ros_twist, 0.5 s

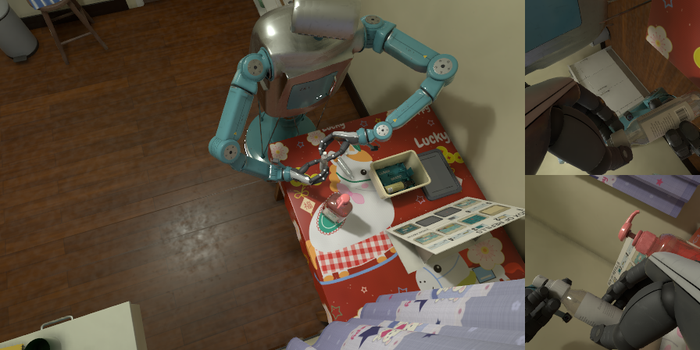R 443 -73 842, -13 92 36, 99 10 10, 25, tips 15 25 125, 22 65 126, 4 66 125. L 430 -68 907, 35 -85 -40, 94 32 14, 18, tips 15 -30 124, 21 -63 126, 4 -63 125. Base. Camera 834 -537 2061, -34 17 -93, 39 92 3

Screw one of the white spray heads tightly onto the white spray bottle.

right_twist: {linear: {x: 0.003, y: 0.001, z: 0.001}, angular: {x: -0.09, y: -0.09, z: 0.69}}
right_gripper: {position: 0.010}
right_thumb: {thumb_x: 0.000, thumb_y: 0.000, thumb_z: 0.000}
right_index: {index_x: 0.000, index_y: 0.000, index_z: 0.000}
right_middle: {middle_x: 0.000, middle_y: 0.000, middle_z: 0.000}
left_twist: {linear: {x: 0.005, y: 0.001, z: -0.001}, angular: {x: 0.06, y: 0.09, z: -0.68}}
left_gripper: {position: 0.003}
left_thumb: {thumb_x: 0.000, thumb_y: 0.000, thumb_z: 0.000}
left_index: {index_x: 0.000, index_y: 0.000, index_z: 0.000}
left_middle: {middle_x: 0.000, middle_y: 0.000, middle_z: 0.000}
cmd_vel: {linear: {x: 0.000, y: 0.000}, angular: {z: 0.000}}
